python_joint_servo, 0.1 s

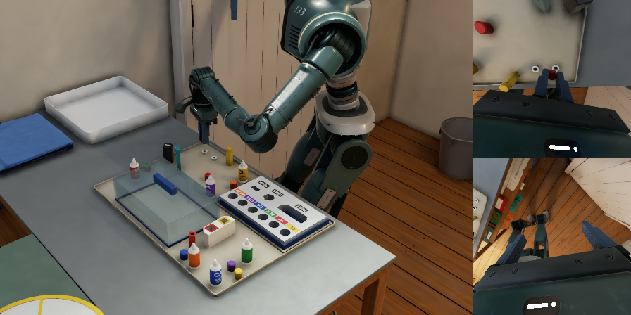R joints -7 118 27 129 123 -87 46, 306 -295 350, 0 0 -100, 0 -100 0, 110. L joints 45 29 -60 105 53 -102 85, 410 110 67, 0 0 -100, 40 -92 0, 16. Torso joints 439. Base. Camera 353 1710 985, -2 -85 -53, -100 3 0
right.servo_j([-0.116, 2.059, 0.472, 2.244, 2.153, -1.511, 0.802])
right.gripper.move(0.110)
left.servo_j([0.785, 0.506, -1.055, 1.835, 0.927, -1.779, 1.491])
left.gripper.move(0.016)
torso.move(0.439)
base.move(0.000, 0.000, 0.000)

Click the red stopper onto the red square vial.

left.servo_j([0.845, 0.641, -1.022, 1.913, 1.051, -1.799, 1.567])
left.gripper.move(0.000)
